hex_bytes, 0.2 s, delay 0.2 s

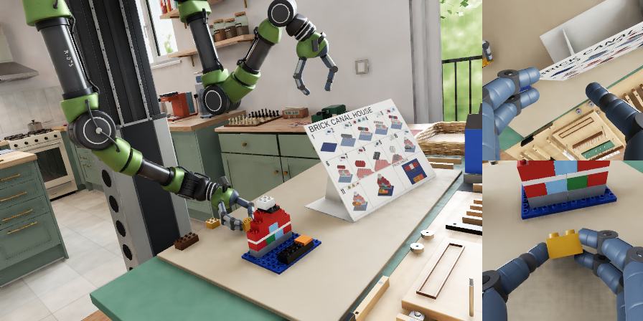R -61 424 930, 49 41 -77, -84 0 -54, 23, tips 0 -19 144, 12 22 147, -12 19 146. L 208 92 1038, 0 100 0, 100 0 4, 46, tips 0 32 146, 12 -30 146, -12 -31 147. Base. Camera 467, -4 25 97, 99 17 0

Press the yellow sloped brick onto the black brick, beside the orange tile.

7FA7FD803800800800CBC80079F81780087281B800861814800800800800800800A39800800800800800800800800800800800800
